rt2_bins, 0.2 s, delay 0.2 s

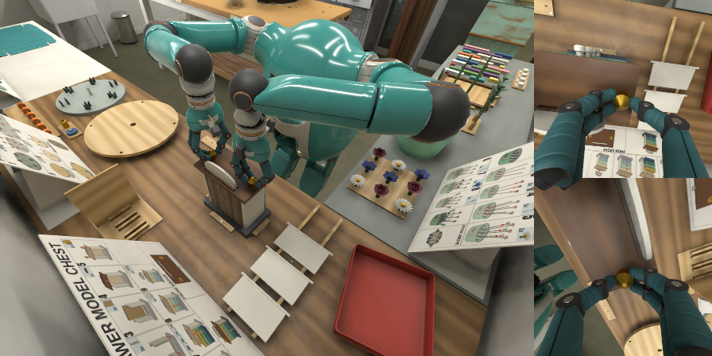R 451 -10 207, 1 1 -100, 96 -29 1, 17, tips 0 -17 145, 12 17 146, -12 16 147. L 450 141 208, 0 0 -100, -9 100 0, 17, tips 0 17 145, 12 -17 147, -12 -17 147. Base. Camera 728 418 668, -50 -42 -76, -66 75 1

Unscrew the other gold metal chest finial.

0 128 128 128 128 128 128 205 128 128 128 128 128 128 128 130 128 128 128 128 128 128 128 205 128 129 128 128 127 128 128 128 128 128 128 128
